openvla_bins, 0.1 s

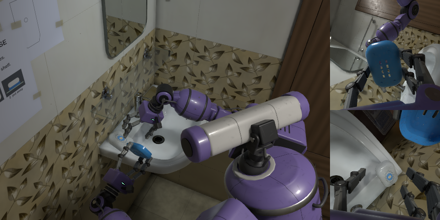R -129 105 1446, -51 68 52, -84 -25 -48, 102. L -111 172 1303, 53 -78 34, 62 62 48, 82. Camera 1960, 5 -76 -64

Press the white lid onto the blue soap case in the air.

124 129 129 152 117 118 204 125 130 125 129 128 125 110
